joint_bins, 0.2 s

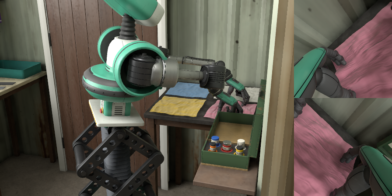R joints 87 0 -105 72 -133 83 -69, 547 60 795, 2 0 -100, 88 -48 1, 75, tips 14 -3 125, 23 83 126, 6 91 125, -10 40 64, -22 39 58. L joints 73 33 -72 52 91 -47 -33, 671 209 795, 1 0 -100, -75 66 -1, 67, tips 15 -3 125, 23 -80 125, 7 -90 125, -10 -40 64, -21 -39 58. Torso joints 236. Base. Camera -242 -1381 1487, 24 91 -34, 96 -26 -3

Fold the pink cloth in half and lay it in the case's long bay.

128 128 128 127 128 127 127 67 129 138 126 128 122 127 128 122 127 128 128 127 128 128 128 129 126 128 125 128 127 127 53 129 121 125 128 133 127 127 133 127 128 128 127 128 128 127 128 128 128 128
